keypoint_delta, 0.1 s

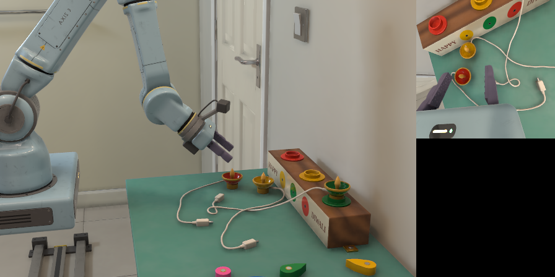R 38 421 1182, 76 65 -5, -7 0 -100, 66. Camera 533, 0 31 95, 100 1 0

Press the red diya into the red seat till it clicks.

R492508519503502490494502491
